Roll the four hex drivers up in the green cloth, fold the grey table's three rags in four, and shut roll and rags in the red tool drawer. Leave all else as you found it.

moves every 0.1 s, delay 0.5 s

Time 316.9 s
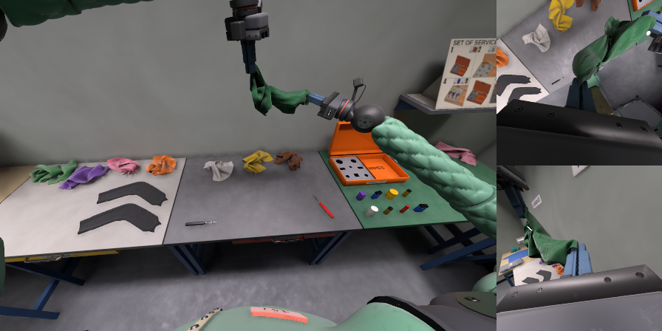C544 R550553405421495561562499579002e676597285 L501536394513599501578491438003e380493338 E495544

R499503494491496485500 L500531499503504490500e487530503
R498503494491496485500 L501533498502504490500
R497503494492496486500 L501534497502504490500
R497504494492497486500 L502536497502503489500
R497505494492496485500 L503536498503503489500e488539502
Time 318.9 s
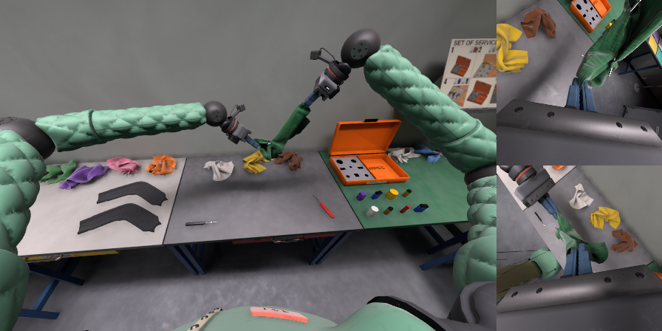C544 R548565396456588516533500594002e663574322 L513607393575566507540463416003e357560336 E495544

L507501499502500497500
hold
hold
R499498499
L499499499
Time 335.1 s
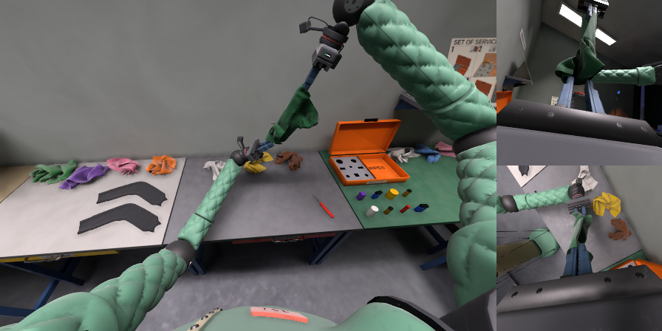C544 R546547395470595507526501597002e654558335 L529604402574436478471500404022e435661302 E495544

L506491497
L505491496
L505491496
L504492496
L504492496
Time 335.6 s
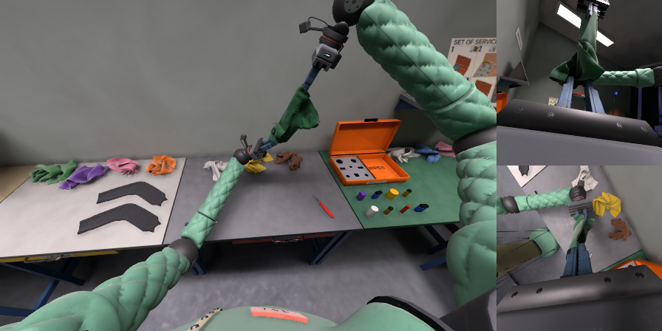C544 R546547395470595507526501597002e654558335 L532601402573436477470500405022e437661302 E495544

L503493496
L502494496
L501496497
Le501495506
hold
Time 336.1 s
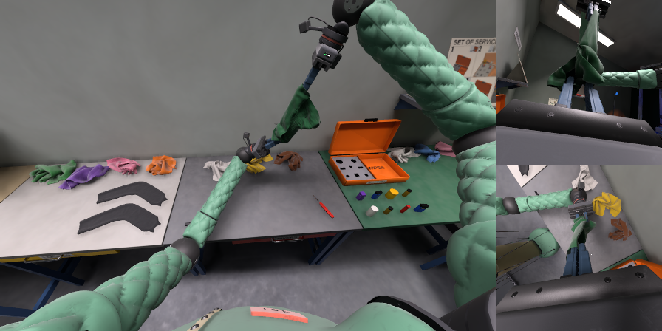C544 R546547395470595507526501597002e654558335 L536597400573436477470500405022e439661303 E495544

hold
hold
hold
hold
hold
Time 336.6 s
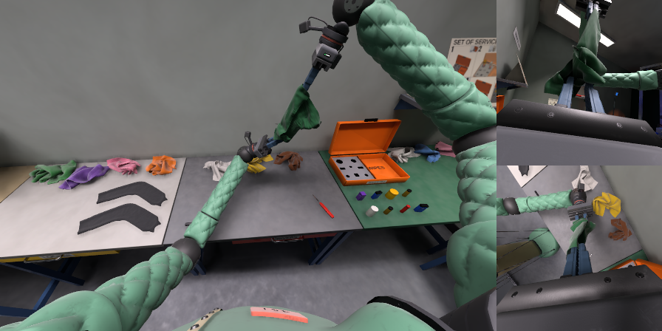C544 R546547395470595507526501597002e654558335 L537596400573436477470500405022e439660303 E495544

hold
hold
L497499499500500500503
L496500499500500500504
L493503500
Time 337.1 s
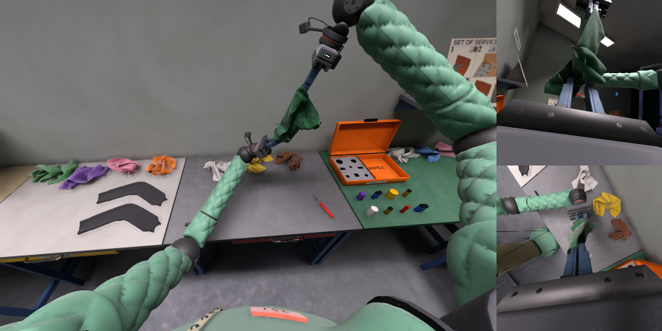C544 R546547395470595507526501597002e654559335 L537596400573436477470500405022e439661303 E495544

L491505501500500499505
L489508502
L489508501500500500503
L490509501
L492508501501500500503
L495508501501500501500
L497508500501500502503
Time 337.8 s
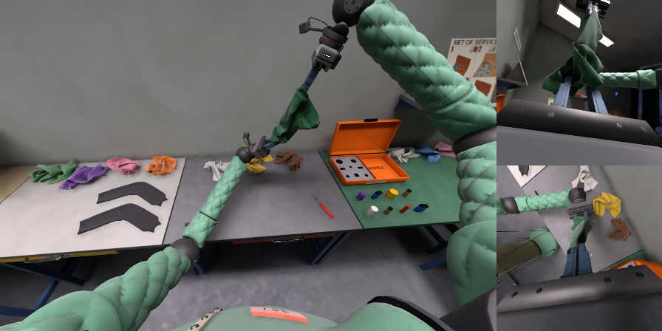C544 R546547395470595507526501597002e654559335 L534598400573435477470500405029e438661302 E495544

L499510499502501505500e492493510
L500511499502501507500e488491513
L500511500503501509500e487490514
L500511499503501509504e490491513
L501509498503501509500e490490514
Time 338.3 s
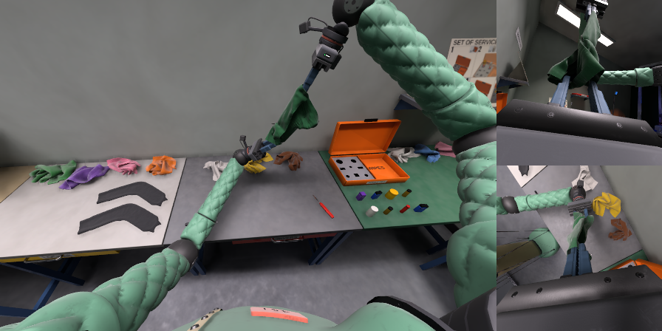C544 R546547395470595507526501597002e654559335 L531603402574437477470500405038e436661302 E495544

L501508498503501508500
L501505498503502508500
L501503498503501508500
L504501497503501509500
L508499496503501508500
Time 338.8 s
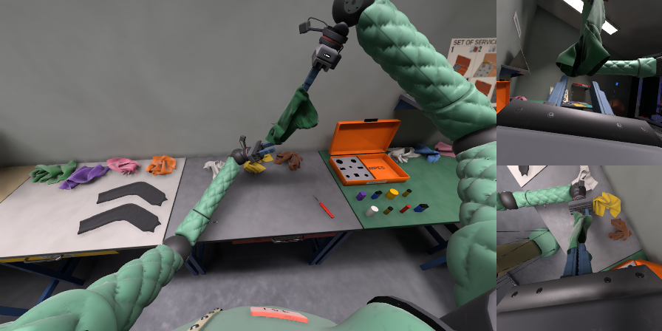C544 R546547395470595507526501597002e654559335 L531610402581448473468500405042e428658305 E495544

L511496495503501507500
L512496495502501506500
L509496495501501504500
L505496496501500502500
L501497497501500501500
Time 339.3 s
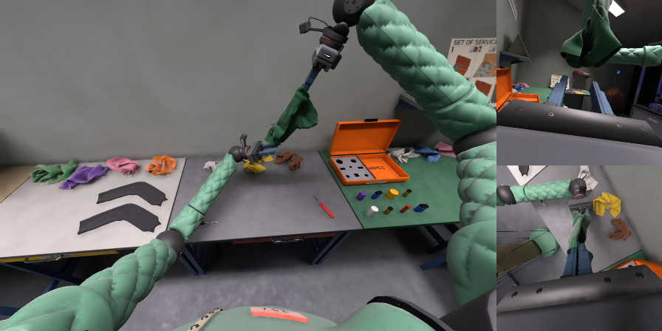C544 R546547395470595507526501597002e654559335 L533613401587461469466500406042e423655310 E495544

hold
hold
hold
hold
hold
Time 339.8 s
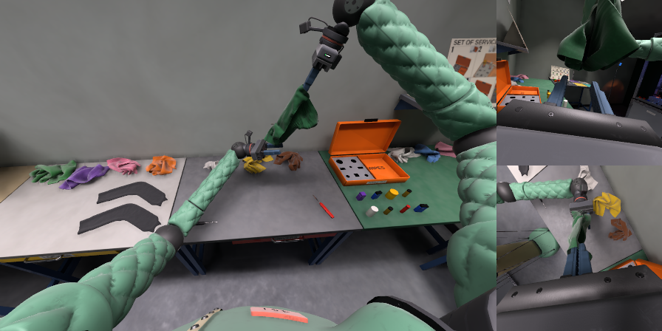C544 R546547395470595507526501597002e654559335 L538612399589469467465500406042e422653312 E495544

hold
hold
hold
hold
hold
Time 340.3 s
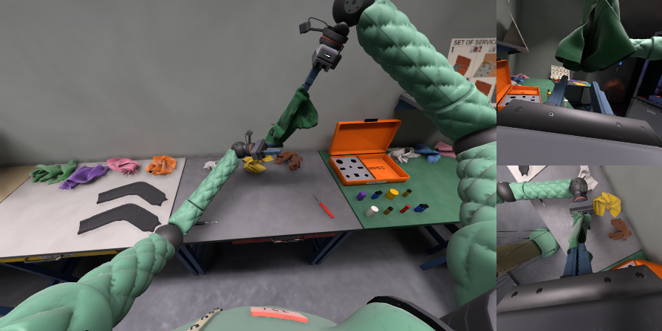C544 R546547395470595507526501597002e654559335 L538611399589469467465500406042e422653312 E495544

hold
L499497499
L499495499
L500492499
L500489499e502494508
L500486499e501493509
L499484499500500500497
L500484498500500500497
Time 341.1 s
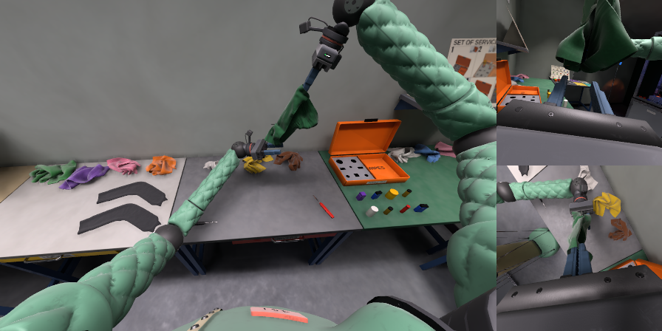C544 R546547395470595507526501597002e654559335 L538611400589469467465500406042e422653312 E495544

L500484498
L500483498
L500483499500500500497
L500485499
L499487499
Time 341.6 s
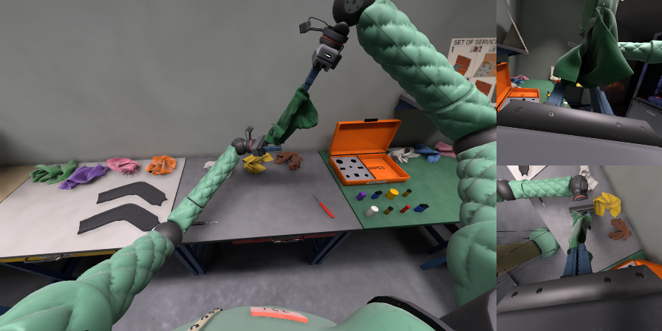C544 R546547395470595507526501597002e654559335 L538605400589469467465500406039e422651314 E495544

L499491499
L499493499
hold
L499497498500500499503
hold
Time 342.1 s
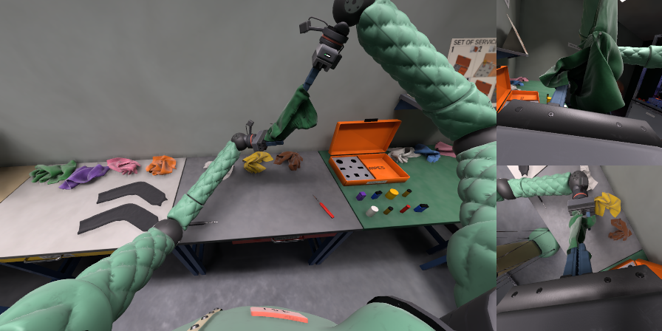C544 R546547395470595507526501597002e654559335 L539598400589469467465500406036e422649316 E495544

L499498498500500500500
L499498499500500500497
hold
hold
hold
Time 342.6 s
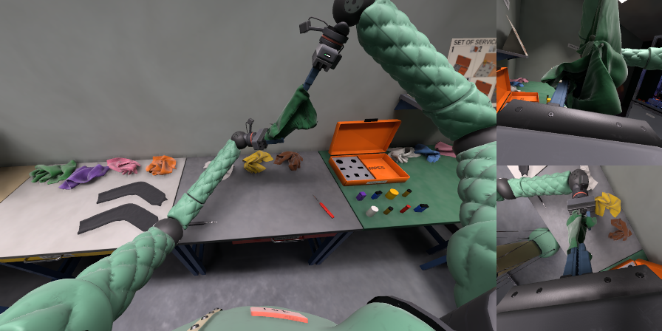C544 R546547395470595507526501597002e654559335 L539596400589469467465500406039e422649316 E495544

hold
hold
L499499498500500500503
hold
L499498498500500500490
